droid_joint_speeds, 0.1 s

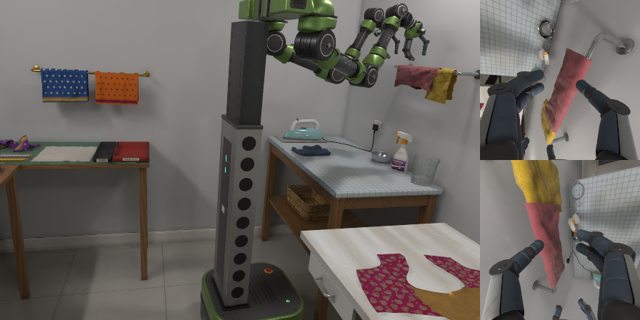R joints -22 67 85 -25 -91 -166, 753 -24 1489, 39 -3 -92, -91 10 -39, 50, tips 0 -34 145, 12 33 147, -12 32 147. L joints -5 64 92 -9 -93 -171, 765 180 1488, 39 -2 -92, 91 15 38, 49, tips 0 34 146, 12 -33 147, -12 -32 147. Torso joints 757. Base. Camera -626 -1540 1478, 30 91 -30, 95 -30 6

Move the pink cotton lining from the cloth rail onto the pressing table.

[0.09, 0.39, -0.85, 0.14, 0.22, 0.07, 0.61, 0.000, 0.000, 0.000, 0.000, 0.000, 0.000, 0.000, 0.000, 0.000, 0.03, 0.39, -0.86, 0.03, 0.21, 0.01, 0.61, 0.000, 0.000, 0.000, 0.000, 0.000, 0.000, 0.000, 0.000, 0.000, 0.000, 0.000, 0.000, 0.00]
